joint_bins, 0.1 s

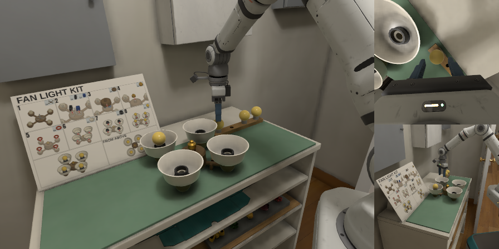R joints 35 35 95 0 50 119, 528 -323 99, 1 0 -100, 43 -90 0, 58. Torso joints 491. Base. Camera 216 378 429, 49 -76 -43, -85 -52 -7

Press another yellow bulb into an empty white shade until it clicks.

128 131 130 128 124 130 134 128 128 128 128
